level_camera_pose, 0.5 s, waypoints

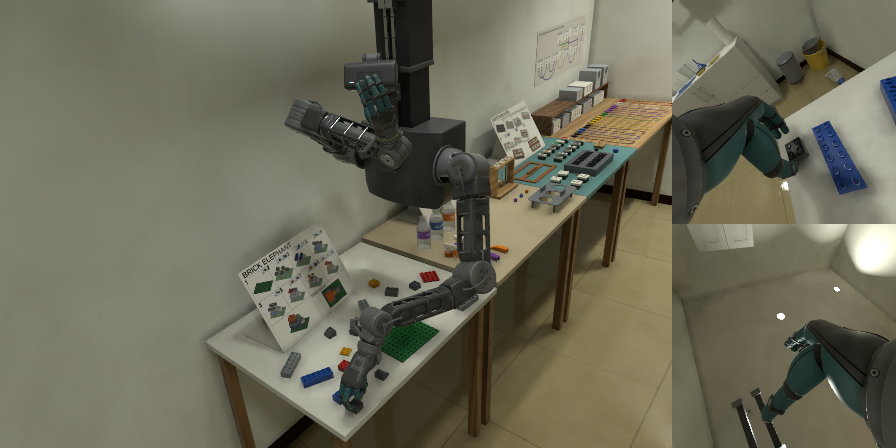R 36 259 1270, -38 -91 20, 10 -25 -96, 96, tips 15 -12 123, 21 106 124, 4 106 125, -13 107 122. L -57 1057 1050, 1 100 0, 63 -1 78, 47, tips 15 -16 124, 23 -78 125, 6 -78 125, -10 -40 66. Base. Camera 1862, -5 44 90, 99 11 0
R509565568462409520510475404096t500500500i500500500m500500500r500500500 L486764513501600500563499578047t500500500i500500500m500500500r500500500 B500500500

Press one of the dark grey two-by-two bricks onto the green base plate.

L485770513500600500564499577033t500493500i500507500m500510500r500500499
